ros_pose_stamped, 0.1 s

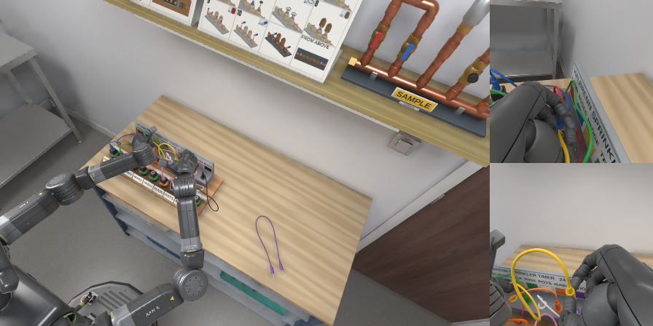R 674 -72 1090, 14 69 -70, 99 -4 16, 2, tips 17 34 107, 18 56 109, 6 45 62, -11 43 56, -22 42 51. L 759 149 964, 68 3 -73, 5 -100 1, 0, tips 16 -41 106, 20 -50 108, 7 -45 62, -10 -43 56, -22 -42 51. Base. Camera 205 -531 2035, 53 20 -83, 49 -87 10
right_pose: {position: {x: 0.6741, y: -0.0723, z: 1.0904}, orientation: {x: -0.644, y: -0.661, z: -0.323, w: 0.208}}
right_gripper: {position: 0.0019}
right_thumb: {thumb_x: 0.0174, thumb_y: 0.0338, thumb_z: 0.1066}
right_index: {index_x: 0.0184, index_y: 0.0562, index_z: 0.1086}
right_middle: {middle_x: 0.0065, middle_y: 0.0452, middle_z: 0.0623}
right_ring: {ring_x: -0.0105, ring_y: 0.0430, ring_z: 0.0556}
right_little: {little_x: -0.0221, little_y: 0.0417, little_z: 0.0507}
left_pose: {position: {x: 0.7588, y: 0.1493, z: 0.9643}, orientation: {x: -0.930, y: -0.026, z: -0.366, w: 0.006}}
left_gripper: {position: 0.0000}
left_thumb: {thumb_x: 0.0162, thumb_y: -0.0409, thumb_z: 0.1056}
left_index: {index_x: 0.0197, index_y: -0.0498, index_z: 0.1077}
left_middle: {middle_x: 0.0067, middle_y: -0.0449, middle_z: 0.0621}
left_ring: {ring_x: -0.0099, ring_y: -0.0426, ring_z: 0.0559}
left_little: {little_x: -0.0222, little_y: -0.0421, little_z: 0.0510}
base: {forward: 0.0000, left: 0.0000, turn_left: 0.000}

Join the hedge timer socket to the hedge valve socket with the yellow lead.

right_pose: {position: {x: 0.6739, y: -0.0699, z: 1.1394}, orientation: {x: -0.613, y: -0.683, z: -0.360, w: 0.164}}
right_gripper: {position: 0.0000}
right_thumb: {thumb_x: 0.0179, thumb_y: 0.0457, thumb_z: 0.1005}
right_index: {index_x: 0.0215, index_y: 0.0432, index_z: 0.0998}
right_middle: {middle_x: 0.0065, middle_y: 0.0444, middle_z: 0.0630}
right_ring: {ring_x: -0.0103, ring_y: 0.0425, ring_z: 0.0557}
right_little: {little_x: -0.0215, little_y: 0.0413, little_z: 0.0512}
left_pose: {position: {x: 0.7592, y: 0.1489, z: 0.9941}, orientation: {x: -0.930, y: -0.022, z: -0.366, w: 0.005}}
left_thumb: {thumb_x: 0.0192, thumb_y: -0.0524, thumb_z: 0.0991}
left_index: {index_x: 0.0217, index_y: -0.0380, index_z: 0.0996}
left_middle: {middle_x: 0.0067, middle_y: -0.0447, middle_z: 0.0627}
left_ring: {ring_x: -0.0099, ring_y: -0.0425, ring_z: 0.0559}
left_little: {little_x: -0.0218, little_y: -0.0416, little_z: 0.0512}
base: {forward: 0.0001, left: 0.0000, turn_left: 0.000}
